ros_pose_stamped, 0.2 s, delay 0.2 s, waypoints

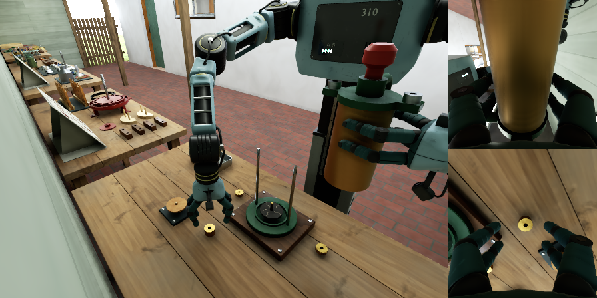R 538 -166 68, 1 0 -100, 71 -70 1, 66, tips 19 -41 131, 19 41 131, -19 41 131, -19 -42 131. L 434 125 382, -17 -99 0, 99 -17 0, 76, tips 19 46 131, 19 -46 131, -19 -46 131, -19 46 131. Base. Camera 871 176 566, -66 -56 -51, -63 78 -4
right_pose: {position: {x: 0.5380, y: -0.1664, z: 0.0684}, orientation: {x: 0.922, y: 0.386, z: 0.004, w: 0.002}}
right_gripper: {position: 0.0663}
right_thumb: {thumb_x: 0.0187, thumb_y: -0.0413, thumb_z: 0.1309}
right_index: {index_x: 0.0186, index_y: 0.0412, index_z: 0.1309}
right_middle: {middle_x: -0.0186, middle_y: 0.0412, middle_z: 0.1314}
right_ring: {ring_x: -0.0186, ring_y: -0.0415, ring_z: 0.1313}
left_pose: {position: {x: 0.4341, y: 0.1250, z: 0.3821}, orientation: {x: 0.542, y: 0.455, z: -0.540, w: 0.456}}
left_gripper: {position: 0.0760}
left_thumb: {thumb_x: 0.0191, thumb_y: 0.0458, thumb_z: 0.1308}
left_index: {index_x: 0.0186, index_y: -0.0464, index_z: 0.1313}
left_middle: {middle_x: -0.0186, middle_y: -0.0463, middle_z: 0.1312}
left_ring: {ring_x: -0.0186, ring_y: 0.0459, ring_z: 0.1312}
base: {forward: 0.0000, left: 0.0000, turn_left: 0.000}

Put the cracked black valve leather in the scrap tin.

right_pose: {position: {x: 0.4895, y: -0.1283, z: 0.1647}, orientation: {x: 0.921, y: 0.390, z: -0.001, w: -0.002}}
right_gripper: {position: 0.0666}
right_thumb: {thumb_x: 0.0187, thumb_y: -0.0420, thumb_z: 0.1310}
right_index: {index_x: 0.0186, index_y: 0.0414, index_z: 0.1309}
right_middle: {middle_x: -0.0186, middle_y: 0.0420, middle_z: 0.1308}
right_ring: {ring_x: -0.0186, ring_y: -0.0426, ring_z: 0.1307}
left_pose: {position: {x: 0.4331, y: 0.1252, z: 0.3876}, orientation: {x: 0.539, y: 0.457, z: -0.540, w: 0.458}}
left_gripper: {position: 0.0610}
left_thumb: {thumb_x: 0.0186, thumb_y: 0.0075, thumb_z: 0.1230}
left_index: {index_x: 0.0186, index_y: 0.0103, index_z: 0.1122}
left_middle: {middle_x: -0.0186, middle_y: 0.0107, middle_z: 0.1122}
left_ring: {ring_x: -0.0186, ring_y: -0.0114, ring_z: 0.1121}
base: {forward: -0.0002, left: 0.0002, turn_left: 0.000}
